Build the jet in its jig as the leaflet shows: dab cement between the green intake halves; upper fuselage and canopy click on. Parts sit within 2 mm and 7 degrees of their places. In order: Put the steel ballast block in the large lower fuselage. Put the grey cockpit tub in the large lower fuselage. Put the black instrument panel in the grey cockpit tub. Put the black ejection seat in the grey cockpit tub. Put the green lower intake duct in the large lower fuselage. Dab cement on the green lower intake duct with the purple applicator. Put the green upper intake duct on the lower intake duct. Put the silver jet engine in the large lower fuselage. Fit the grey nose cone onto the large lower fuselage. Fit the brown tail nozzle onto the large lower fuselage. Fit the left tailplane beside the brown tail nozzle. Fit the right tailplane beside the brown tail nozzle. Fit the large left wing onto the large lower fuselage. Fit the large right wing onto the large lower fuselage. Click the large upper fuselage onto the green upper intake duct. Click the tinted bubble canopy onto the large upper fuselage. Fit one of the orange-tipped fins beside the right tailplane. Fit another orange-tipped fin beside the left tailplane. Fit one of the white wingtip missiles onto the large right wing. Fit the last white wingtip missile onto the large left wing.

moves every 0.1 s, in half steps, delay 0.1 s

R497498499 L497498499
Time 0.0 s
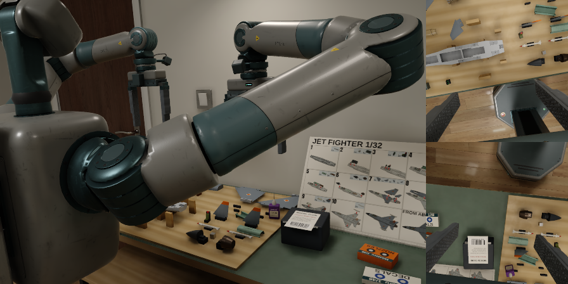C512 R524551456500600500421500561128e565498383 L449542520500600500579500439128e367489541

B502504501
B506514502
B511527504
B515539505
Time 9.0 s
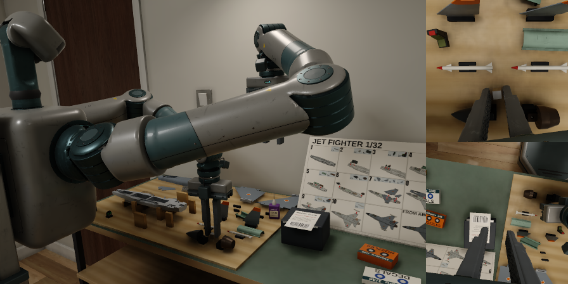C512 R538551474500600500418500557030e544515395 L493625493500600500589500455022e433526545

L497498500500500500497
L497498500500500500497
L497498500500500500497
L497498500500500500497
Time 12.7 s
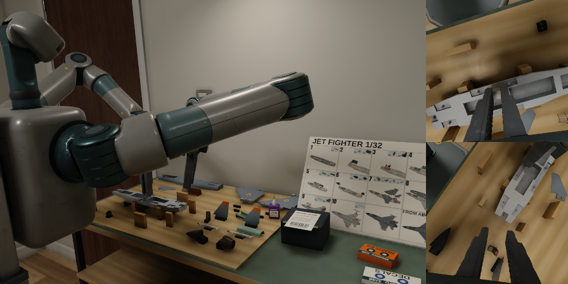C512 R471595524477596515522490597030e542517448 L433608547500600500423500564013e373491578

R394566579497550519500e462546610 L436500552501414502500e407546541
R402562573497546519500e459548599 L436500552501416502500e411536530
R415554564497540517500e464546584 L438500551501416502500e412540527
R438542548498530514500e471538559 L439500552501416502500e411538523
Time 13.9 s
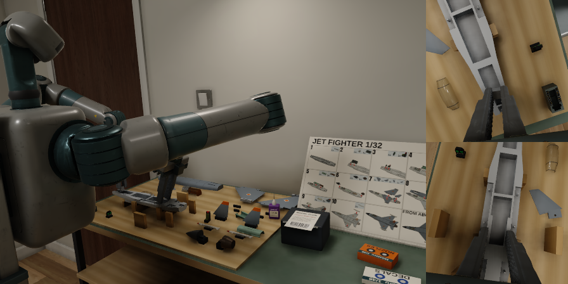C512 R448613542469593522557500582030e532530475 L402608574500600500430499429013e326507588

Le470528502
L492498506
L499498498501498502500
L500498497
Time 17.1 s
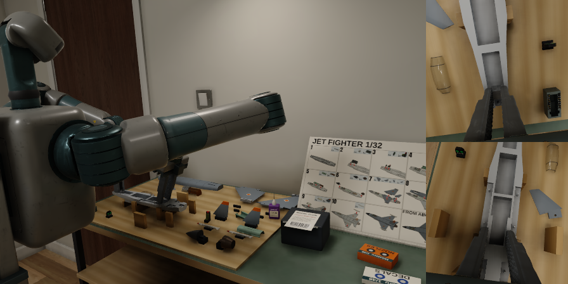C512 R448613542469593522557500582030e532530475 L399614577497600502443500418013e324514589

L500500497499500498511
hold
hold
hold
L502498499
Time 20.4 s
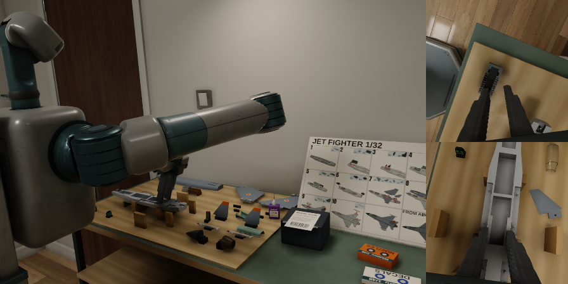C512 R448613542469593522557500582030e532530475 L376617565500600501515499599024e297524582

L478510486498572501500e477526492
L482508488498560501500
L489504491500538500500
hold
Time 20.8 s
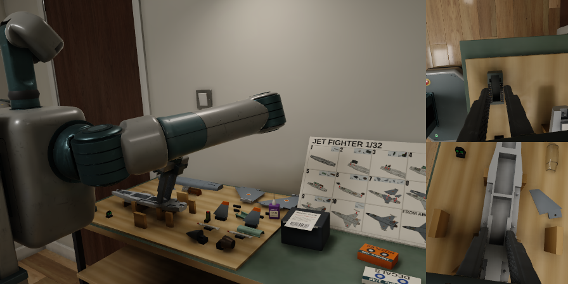C512 R448613542469593522557500582030e532530475 L372618563500600500553500585024e293528581

hold
L502498499500502500500
hold
hold
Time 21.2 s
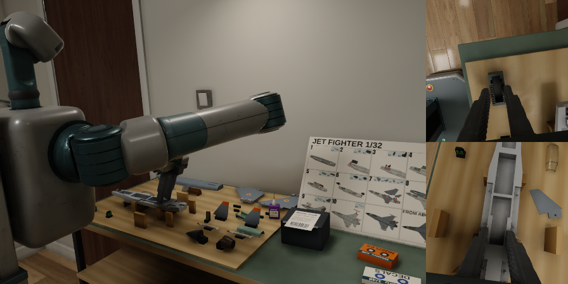C512 R448613542469593522557500582030e532530475 L372619563500600500558500582024e292528580

hold
L500498497500500500517
hold
hold
hold
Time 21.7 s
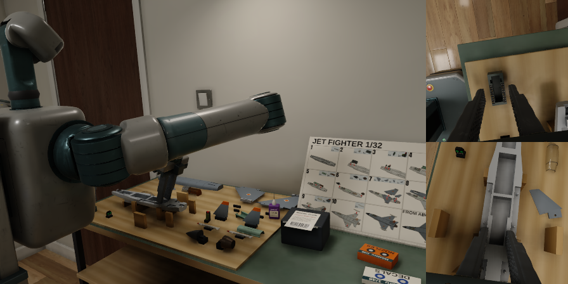C512 R448613542469593522557500582030e532530475 L372619563500600500558500582041e292528580

L500506500
L498520501
L498528501
L500528500
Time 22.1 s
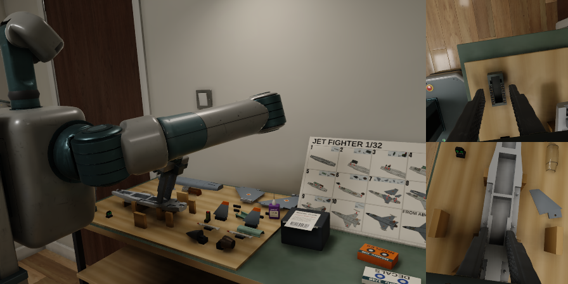C512 R448613542469593522557500582030e532530475 L372620563500600500558500582041e292529580

L500520497
L500510497
hold
hold
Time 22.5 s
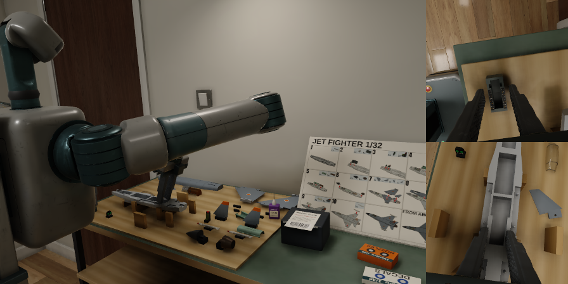C512 R448613542469593522557500582030e532530475 L372624563500600500558500582041e293531581

hold
L499498498500500500497
hold
L500498497500500500497
L502498499500500500497
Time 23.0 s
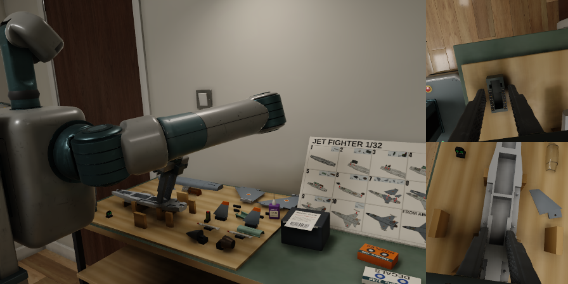C512 R448613542469593522557500582030e532530475 L371624563500600500558500582037e293531581

L502498499500500500497
L502498499500500500497
L500498497500500500497
L500498497500500500497
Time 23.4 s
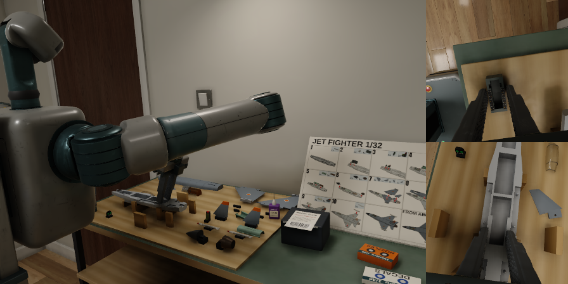C512 R448613542469593522557500582030e532530475 L372624563500600500558500582031e293531581

L500500497500500500497
L499500498500500500497
L499498498500500500497
hold
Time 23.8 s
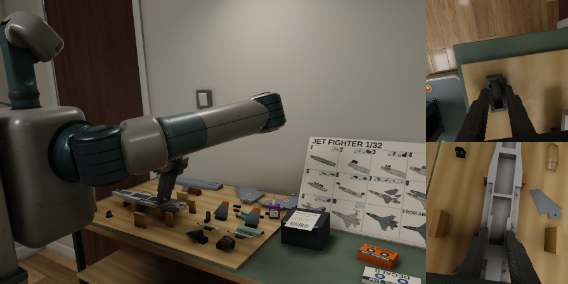C512 R448613542469593522557500582030e532530475 L372624563500600500558500582027e293531581

L502492499500500500497
L502480499
L516464501
L536450506e539464514
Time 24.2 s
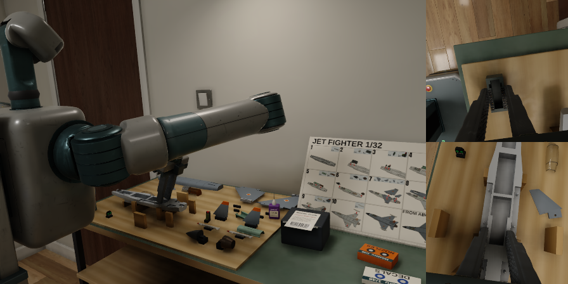C512 R448613542469593522557500582030e532530475 L372622563500600500558500582027e292531581

L568440513
L594432520
L612428524
L619426527
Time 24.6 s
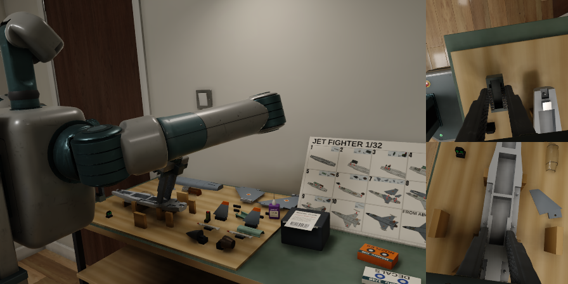C512 R448613542469593522557500582030e532530475 L383613566500600500558500582027e301524584

L612438524
L599458519e597460517
L578488514e581480514
L556518510
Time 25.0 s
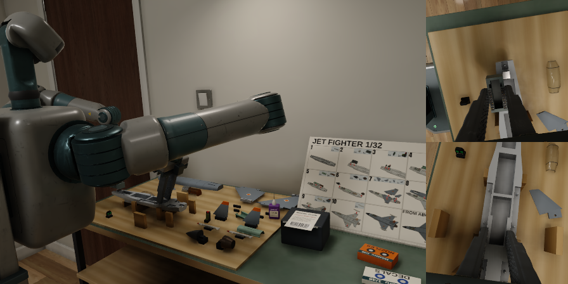C512 R448613542469593522557500582030e532530475 L401603570500600499558501582027e320516589

L533532506
hold
L504510499
hold
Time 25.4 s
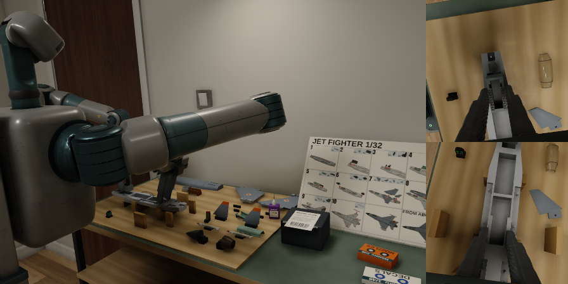C512 R448613542469593522557500582030e532530475 L407607572500600500558500582027e328516590

L499500498
hold
hold
L499504498504498502500
L496506498506498505500
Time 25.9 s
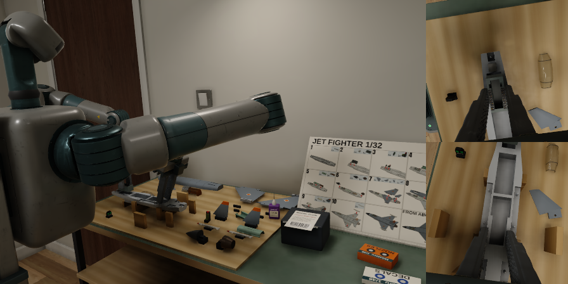C512 R448613542469593522557500582030e532530475 L407608572500600500558500582027e328517590

L498508497
L498506497
L500506497
L499506498
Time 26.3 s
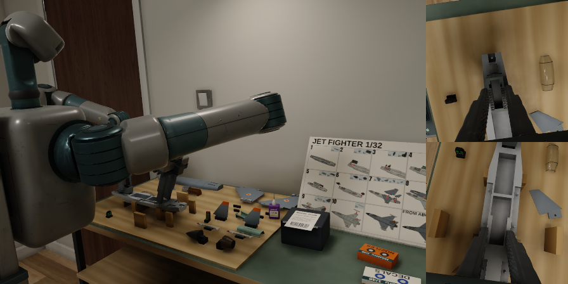C512 R448613542469593522557500582030e532530475 L407609571498600502557499582027e330516591

L499506498
L499504498
L500502497
L503500498
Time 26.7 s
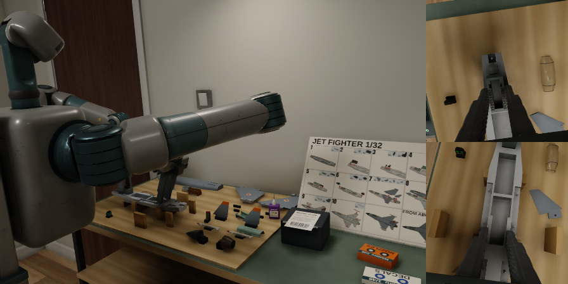C512 R448613542469593522557500582030e532530475 L407610572498600502557499582027e330517591

L503500498499500498500
L502500499498500497500
L500502497497500495500
L499504498497500495500
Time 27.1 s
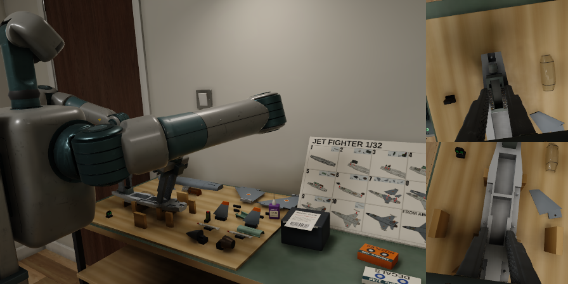C512 R448613542469593522557500582030e532530475 L407611571499600501557499582027e330518591

L499502498497500495500
hold
hold
hold
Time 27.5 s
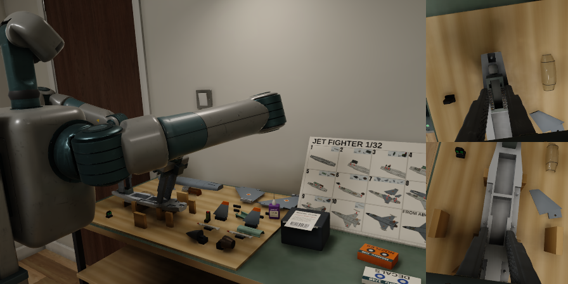C512 R448613542469593522557500582030e532530475 L407611571501600500557500582027e327519591

L500504497
L500508497
L500512497
L500510497
L500508497
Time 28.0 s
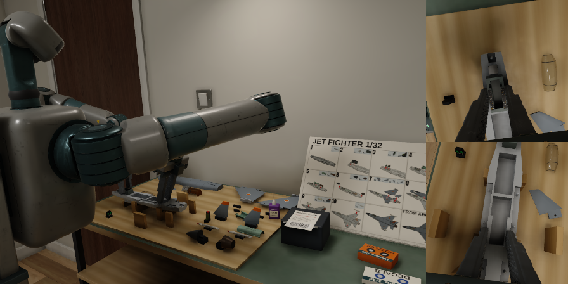C512 R448613542469593522557500582030e532530475 L407612571501600500557500582027e327520591

hold
hold
L500500497500500500510
hold
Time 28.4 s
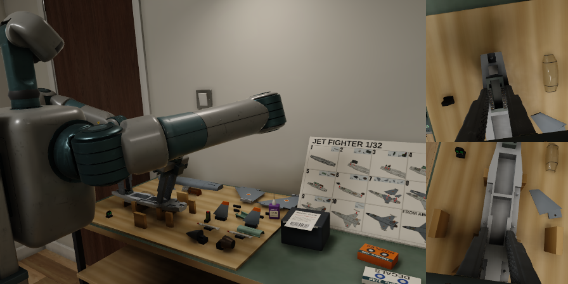C512 R448613542469593522557500582030e532530475 L407613571501600500557500582027e328520591

hold
L500498500
L500496500
L500488500
L499478498
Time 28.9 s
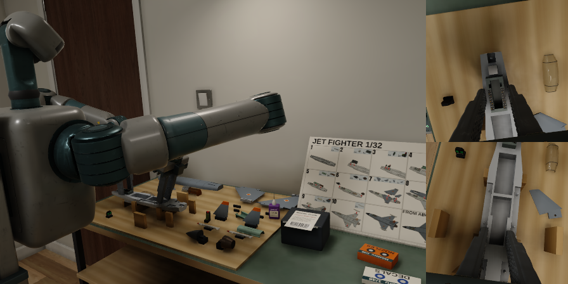C512 R448613542469593522557500582030e532530475 L407613571501600500557500582037e328520591

L497462492
L494452485e493470493
L488456469
L483472455
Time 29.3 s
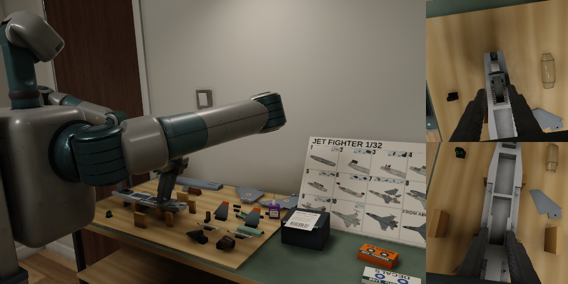C512 R448613542469593522557500582030e532530475 L406607570501600500557499582037e326518590

L474502438
L469528424501500502500
L464550413
L463560409e527530511
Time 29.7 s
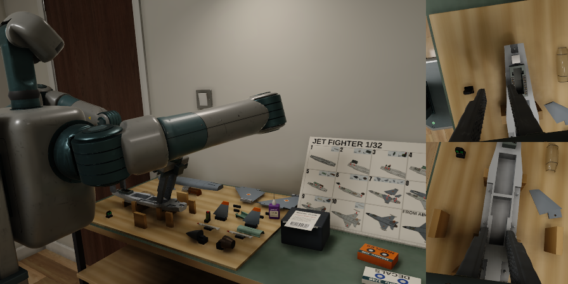C512 R448613542469593522557500582030e532530475 L402608560501600500557499582037e326516590

L465558419
L472546432498502501500
L482528457
hold
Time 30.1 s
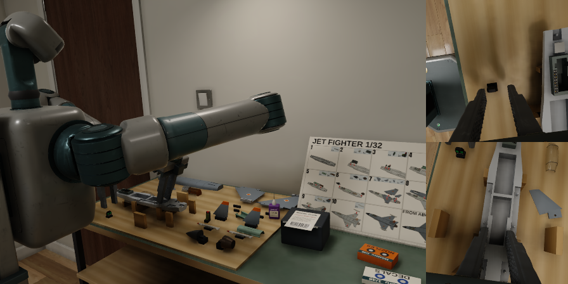C512 R448613542469593522557500582030e532530475 L397617547501600500557499582037e330521592

hold
hold
hold
L500514500501500502497
L500526503
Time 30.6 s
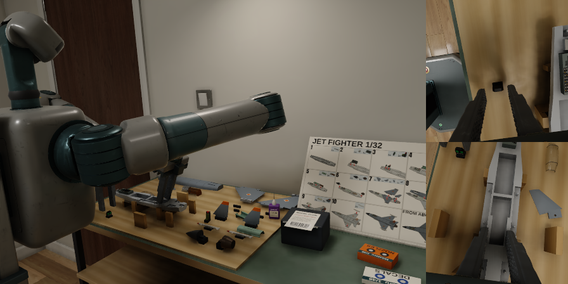C512 R448613542469593522557500582030e532530475 L396619545500600500558500582035e331523592

L500530503
L501524502
L499516498
hold
